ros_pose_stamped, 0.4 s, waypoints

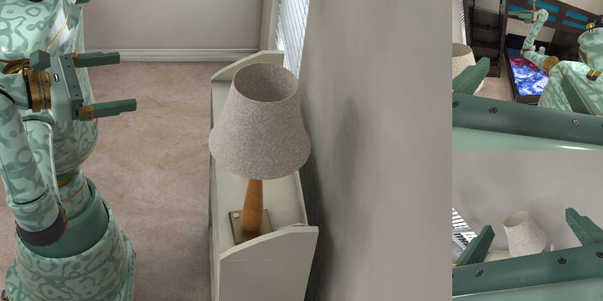R 289 -450 661, 95 30 -9, 29 -95 -10, 110. L 388 115 644, -32 -94 -7, -95 32 2, 110. Camera 407 -1314 1339, 6 71 -70, 100 -5 3
right_pose: {position: {x: 0.2891, y: -0.4504, z: 0.6612}, orientation: {x: -0.735, y: -0.075, z: -0.661, w: 0.134}}
right_gripper: {position: 0.1100}
left_pose: {position: {x: 0.3882, y: 0.1146, z: 0.6445}, orientation: {x: 0.432, y: -0.590, z: 0.391, w: 0.559}}
left_gripper: {position: 0.1100}

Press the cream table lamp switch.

right_pose: {position: {x: 0.3625, y: -0.4499, z: 0.6171}, orientation: {x: -0.700, y: -0.081, z: -0.708, w: 0.038}}
right_gripper: {position: 0.0860}
left_pose: {position: {x: 0.3879, y: 0.1145, z: 0.6451}, orientation: {x: 0.432, y: -0.590, z: 0.391, w: 0.559}}
